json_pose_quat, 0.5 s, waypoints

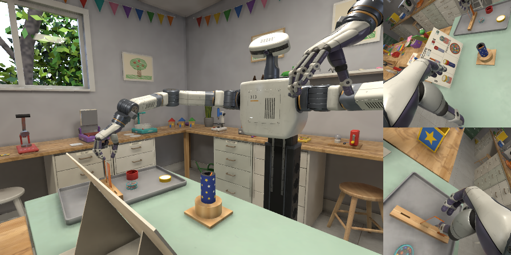R 721 -378 167, 0 0 -100, 100 -10 0, 22, tips 15 28 124, 24 65 125, 6 65 125, -10 40 66, -21 39 60. L 499 322 403, 0 0 -100, -66 75 0, 96, tips 15 12 123, 21 -106 124, 4 -106 125, -13 -107 122, -28 -104 102. Base. Camera 1016 450 389, -68 -72 -14, -73 69 -2
{"right": {"position": [0.721, -0.378, 0.167], "rotation": [0.001, 0.741, 0.671, 0.000], "gripper": 0.022, "thumb": [0.015, 0.028, 0.124], "index": [0.024, 0.065, 0.125], "middle": [0.006, 0.065, 0.125], "ring": [-0.010, 0.040, 0.066], "little": [-0.021, 0.039, 0.060]}, "left": {"position": [0.499, 0.322, 0.403], "rotation": [0.002, -0.355, 0.935, 0.000], "gripper": 0.096, "thumb": [0.015, 0.012, 0.123], "index": [0.021, -0.106, 0.124], "middle": [0.004, -0.106, 0.125], "ring": [-0.013, -0.107, 0.122], "little": [-0.028, -0.104, 0.102]}, "base": [0.000, 0.000, 0.000]}

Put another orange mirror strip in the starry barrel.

{"right": {"position": [0.723, -0.379, 0.123], "rotation": [0.000, 0.740, 0.672, 0.000], "middle": [0.007, 0.066, 0.125]}, "left": {"position": [0.498, 0.322, 0.403]}}
